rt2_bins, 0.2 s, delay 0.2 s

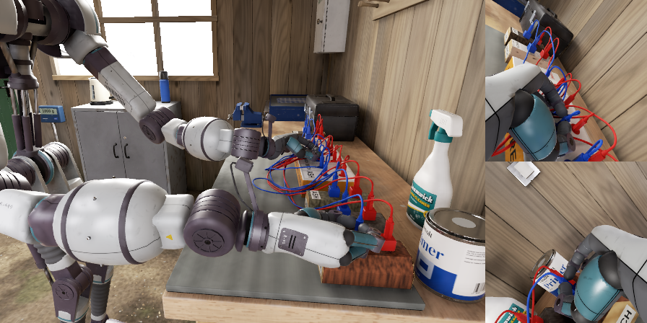R 903 -435 103, 77 60 -22, 61 -79 0, 0, tips 28 43 135, 28 71 136, 9 56 78. L 906 12 89, 93 -12 -34, -13 -99 -1, 0, tips 24 -44 134, 27 -73 135, 8 -53 86. Base. Camera 742 -881 377, -9 94 -33, 100 9 0

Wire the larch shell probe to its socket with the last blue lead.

0 128 128 128 128 128 128 242 128 127 128 127 128 128 128 128 128 128 128 128 128 129 127 246 128 127 127 128 128 128 128 128 129 128 128 128
